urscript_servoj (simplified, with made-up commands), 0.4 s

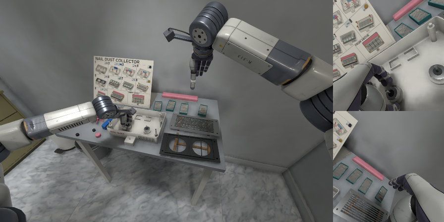R joints 101 11 -75 79 -117 94 -117, 625 21 301, 0 0 -100, 100 0 0, 96, tips 15 -12 123, 21 106 124, 4 106 125, -13 107 122, -28 104 102. L joints 61 68 -70 111 48 -64 57, 556 336 36, -1 0 -100, -99 -13 1, 45, tips 15 -17 125, 24 -77 125, 6 -77 126, -10 -42 64, -21 -39 59. Torso joints 599. Base. Head 13 40. Camera 133 19 540, 74 17 -65, 23 -97 0
right: servoj([1.7643, 0.1947, -1.3058, 1.3743, -2.0396, 1.6383, -2.0375])
right: rq_move(0)
right: set_thumb([0.015, -0.012, 0.123])
right: set_index([0.021, 0.106, 0.124])
right: set_middle([0.004, 0.106, 0.125])
right: set_ring([-0.013, 0.107, 0.122])
right: set_little([-0.028, 0.104, 0.102])
left: servoj([1.0572, 1.1912, -1.2236, 1.9368, 0.8293, -1.1139, 0.9908])
left: rq_move(135)
left: set_thumb([0.015, -0.017, 0.125])
left: set_index([0.024, -0.077, 0.125])
left: set_middle([0.006, -0.077, 0.126])
left: set_ring([-0.010, -0.042, 0.064])
left: set_little([-0.021, -0.039, 0.059])
set_torso([0.599])
set_base([0.000, 0.000, 0.0000])
set_head([0.2296, 0.7047])

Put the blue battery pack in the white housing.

left: servoj([1.1265, 1.2236, -1.1700, 1.9560, 0.9376, -1.1817, 0.9094])
left: rq_move(123)
left: set_thumb([0.015, -0.011, 0.125])
left: set_index([0.024, -0.083, 0.125])
left: set_middle([0.006, -0.083, 0.125])
left: set_ring([-0.010, -0.040, 0.065])
left: set_little([-0.021, -0.039, 0.060])
